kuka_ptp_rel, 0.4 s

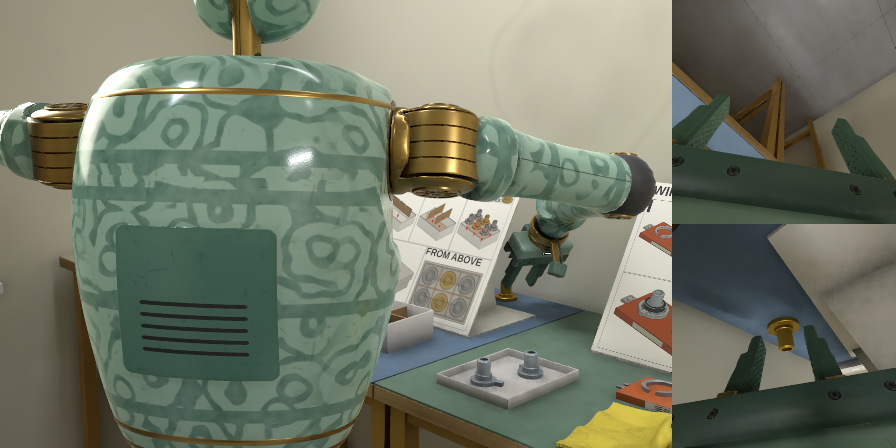R joints 79 57 -85 73 108 -46 -9, 643 -371 52, 52 31 -80, -51 86 0, 42. L joints 104 68 -106 109 117 -94 70, 452 353 96, 0 -1 -100, -1 100 -1, 110. Torso joints 297. Base. Camera -986 -300 471, 97 17 -19, 17 -99 0

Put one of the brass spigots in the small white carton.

R: PTP_REL {A1 0.02, A2 -2.33, A3 0.46, A4 -3.05, A5 0.62, A6 -0.57, A7 -0.88}
L: PTP_REL {A1 -0.04, A2 -0.06, A3 0.00, A4 -0.12, A5 0.01, A6 0.03, A7 -0.08}
